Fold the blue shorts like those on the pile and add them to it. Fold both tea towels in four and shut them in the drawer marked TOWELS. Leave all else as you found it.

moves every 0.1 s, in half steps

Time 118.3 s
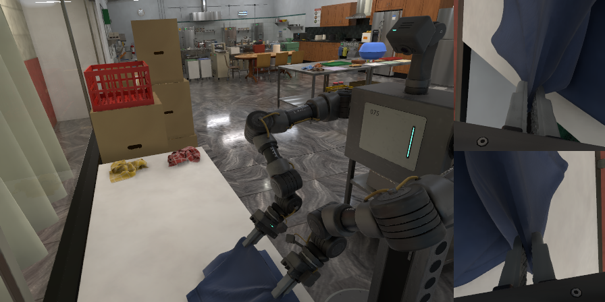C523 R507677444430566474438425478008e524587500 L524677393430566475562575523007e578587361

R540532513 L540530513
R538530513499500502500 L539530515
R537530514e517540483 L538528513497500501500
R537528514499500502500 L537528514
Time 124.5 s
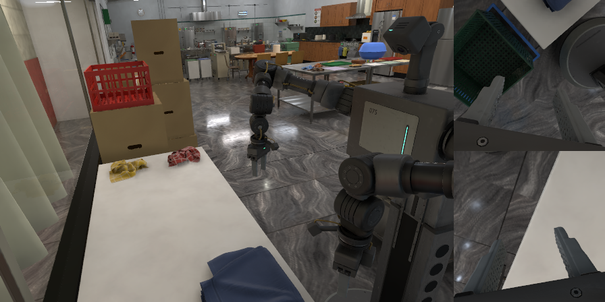C523 R527644522500600500439500421059e538550574 L560644375500600500561500580059e600554331

R501500502 B500500442
B500500437
L500498502 B500500431
B500500426
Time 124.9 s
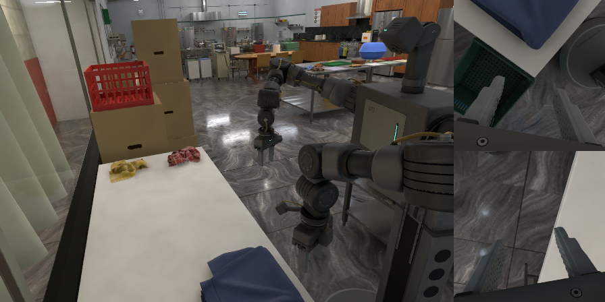C523 R538644544500600500426500433059e558550592 L543644394500600500574500567059e575554343

L500498502 B500500421
L500500502 B500500417
B500500416
B500500414
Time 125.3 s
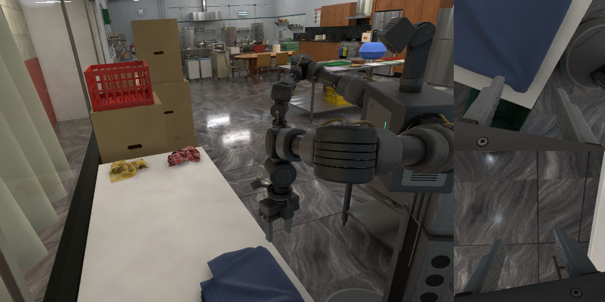C523 R558644569500600500412500452059e588550611 L528644423500600500588500548059e547554365

R502498500 B500500411
B500500411
B500500411
B500500414
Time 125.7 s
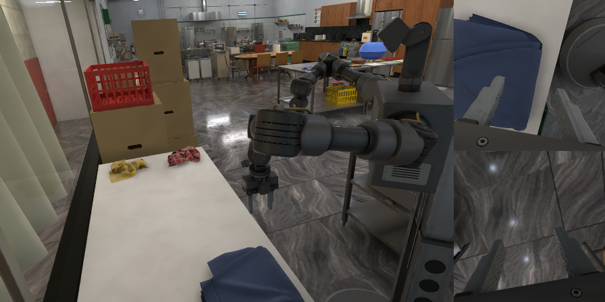C523 R585644590500600500403500476059e625550623 L519644456500600500597500524059e523554395

B500500415
B500500416
B500500420
B500500425
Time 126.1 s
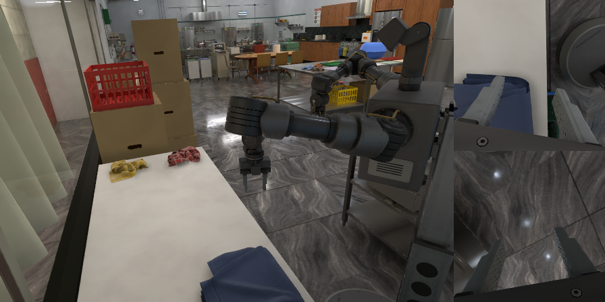C523 R614644603500600500400500499059e661550626 L518644488500600500600500501059e508554428

B500500431
B500500435
B500500442
R499500499 L500500497 B500500449
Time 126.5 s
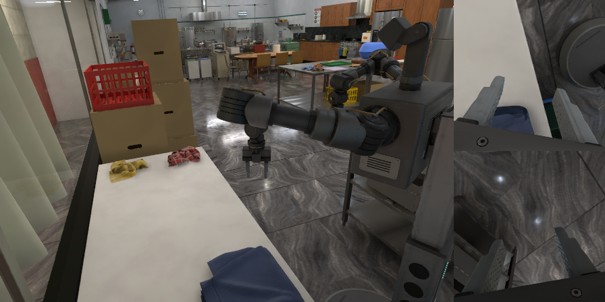C523 R638644608500600500401500517059e689550622 L523644511500600500599500483059e502554456

B500500456
B500500463
B500500471
R498498499 L497500498 B500500479
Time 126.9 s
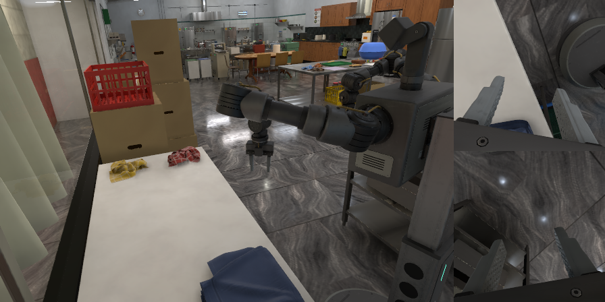C523 R651644609500600500404500527059e705550617 L528644524500600500596500473059e501554472

B500500487
R496500499 L498500496
B504500500
B510500501
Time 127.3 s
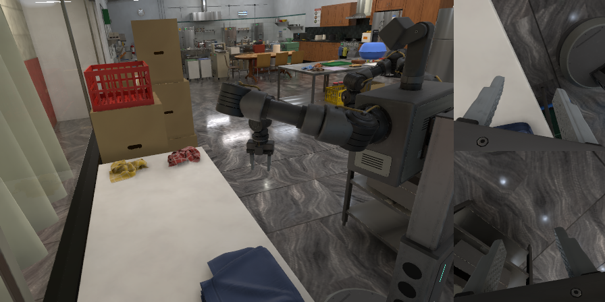C523 R652644609500600500404500528059e708550616 L528644526500600500596500472059e501554476

B517500501
B522500500
B528500500
B534500500
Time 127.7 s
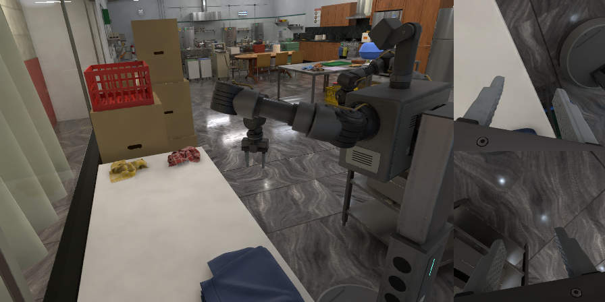C523 R647644618500600500404500528059e703550623 L522644534500600500596500472059e496554482

B541500500
B546500499
B551500499
B556500499
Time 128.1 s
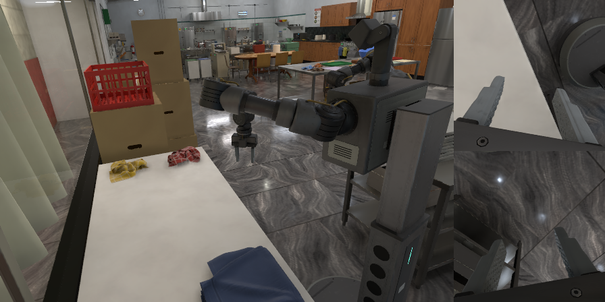C523 R636644633500600500404500528059e692550638 L511644550500600500596500472059e486554498

B559500500
B564500499
B567500499
R499500502 B570500499
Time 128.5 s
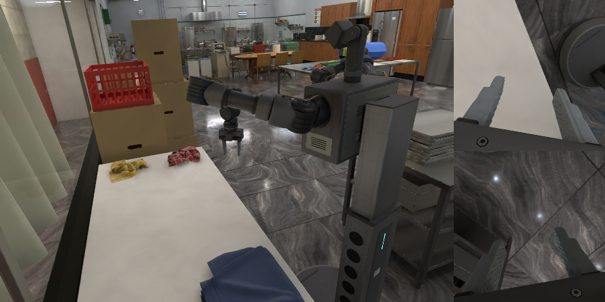C523 R621644655500600500404500529059e678550659 L496644572500600500596500472059e471554519

B573500500
B575500499
B576500499
B577500499
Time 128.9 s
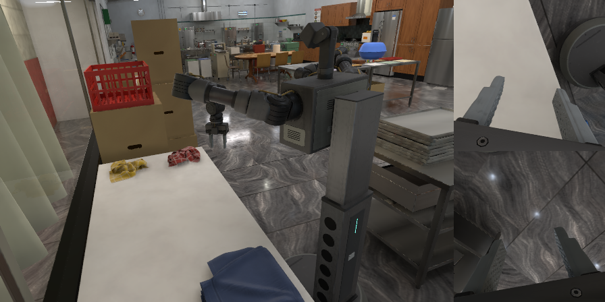C523 R603644680500600500404500529059e661550684 L478644598500600500596500472059e454554544

B579500500
B579500499
B578500499
B577500499
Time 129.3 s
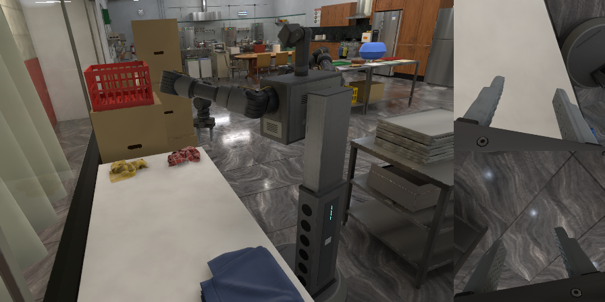C523 R585644707500600500404500529059e643550710 L460644625500600500596500471059e435554571

B574500499
B573500499
B572500499
B567500500
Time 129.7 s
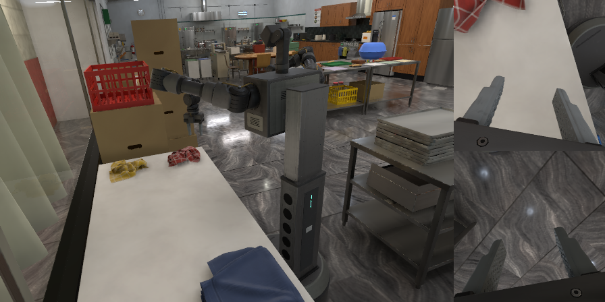C523 R569644731500600500404500529059e626550735 L443644649500600500596500471059e418554596

B564500500
B561500499
B557500499
B551500499
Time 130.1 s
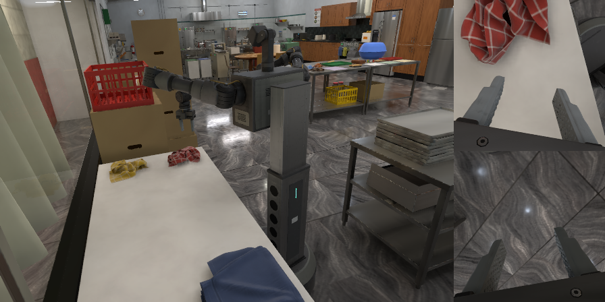C523 R555644752500600500404500529059e612550756 L430644670500600500596500471059e404554617

B546500500
B540500500
B535500500
B529500500
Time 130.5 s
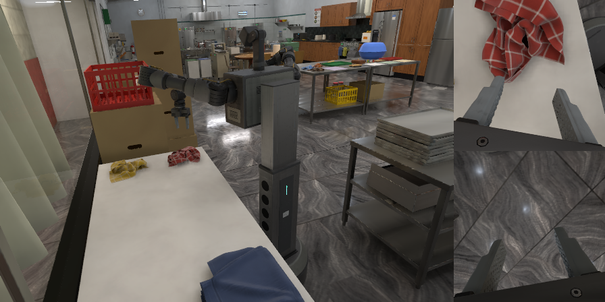C523 R546644765500600500404500529059e602550770 L421644683500600500596500471059e394554631

B524500500
B517500500
B510500499
B505500500
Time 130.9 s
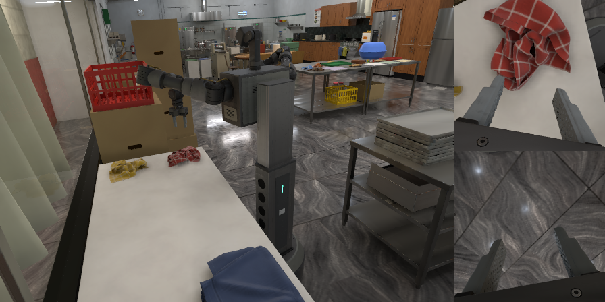C523 R543644770500600500404500529059e598550776 L417645688500600500596500471059e390554638

B501500504
B500500512
B500500522
R496500499 B500500532
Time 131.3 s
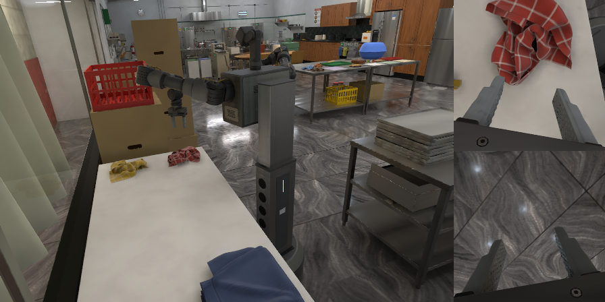C523 R538644770500600500403500526059e594550778 L415644683500600500597500475059e389554634

B500500540
R497498498500498500500 L497500498 B500500548
R500498497 B500500555
L501498496 B500500562
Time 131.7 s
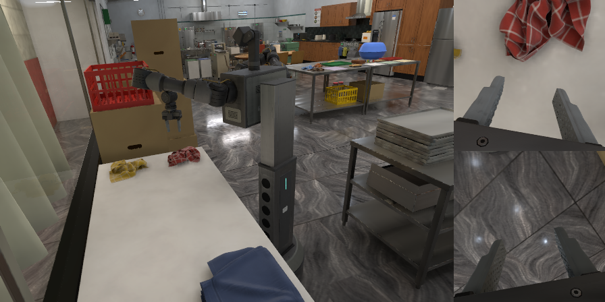C523 R518644768500600500401500511059e575550783 L409644665500600500599500489059e391554614

R499500499 B500500568
B500500575
B500500578
L499500498 B500500582
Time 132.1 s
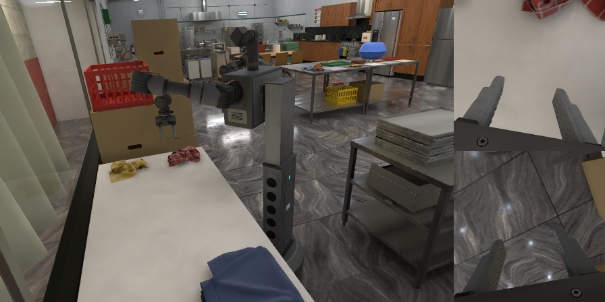C523 R490644760500600500401500490059e543550787 L406644636500600500600500510059e398554583

L501500497 B500500585
B500500587
B500500587
B500500587
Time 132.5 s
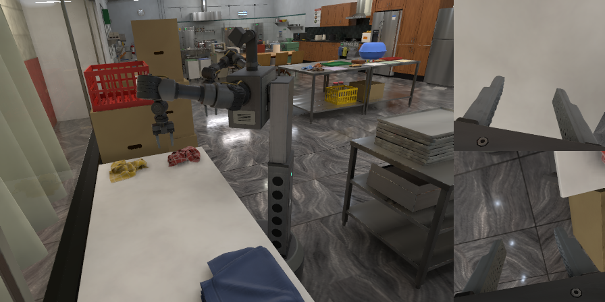C523 R461644743500600500406500466059e506550783 L410644602500600500594500534059e415554550

B500500586
B500500585
B500500581
B500500577
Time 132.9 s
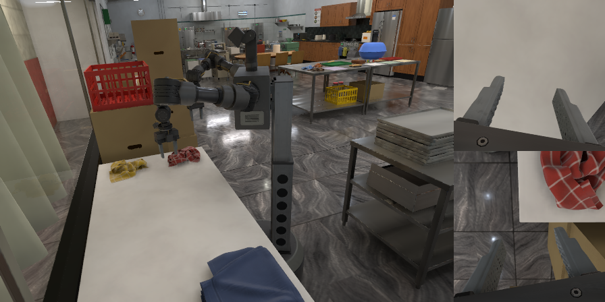C523 R438644721500600500417500444059e472550770 L421644572500600501583500555059e439554522

B500500572
B500500566
B500500559
B500500552
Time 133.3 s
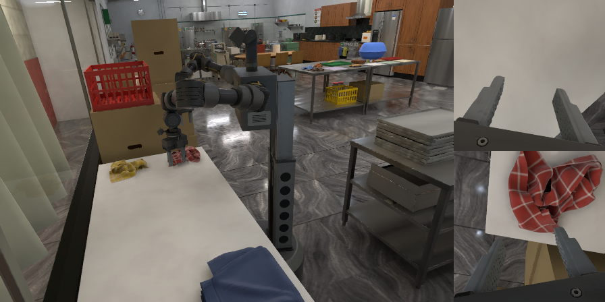C523 R423644701500600500429500430059e447550754 L435644551500600501572500570059e463554504

L500500502 B500500544
B500500536
R502500502 B500500527
L498498502 B500500518
